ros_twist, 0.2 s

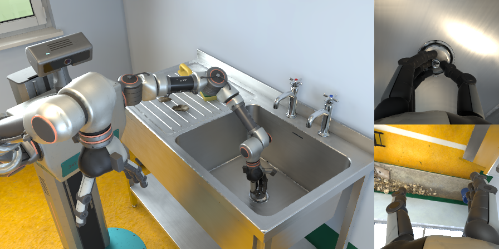R 612 -271 682, 0 0 -100, 0 100 0, 126, tips 0 -75 145, 23 74 147, 0 74 147, -23 74 147. L 538 524 28, 21 4 -98, 17 -99 -1, 16, tips 0 15 145, 23 -8 145, 0 -18 147, -23 -13 144. Base. Camera 1103 -579 1231, -55 62 -56, 77 64 -4

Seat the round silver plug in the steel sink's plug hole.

right_twist: {linear: {x: 0.000, y: 0.000, z: 0.000}, angular: {x: 0.00, y: 0.00, z: 0.00}}
right_gripper: {position: 0.126}
right_thumb: {thumb_x: 0.000, thumb_y: 0.000, thumb_z: 0.000}
right_index: {index_x: 0.000, index_y: 0.000, index_z: 0.000}
right_middle: {middle_x: 0.000, middle_y: 0.000, middle_z: 0.000}
right_ring: {ring_x: 0.000, ring_y: 0.000, ring_z: 0.000}
left_twist: {linear: {x: -0.001, y: 0.000, z: 0.022}, angular: {x: 0.00, y: 0.00, z: 0.00}}
left_gripper: {position: 0.018}
left_thumb: {thumb_x: 0.000, thumb_y: 0.021, thumb_z: 0.006}
left_index: {index_x: 0.000, index_y: -0.012, index_z: -0.001}
left_middle: {middle_x: 0.000, middle_y: -0.021, middle_z: 0.005}
left_ring: {ring_x: 0.000, ring_y: -0.005, ring_z: -0.005}
cmd_vel: {linear: {x: 0.000, y: 0.000}, angular: {z: 0.00}}
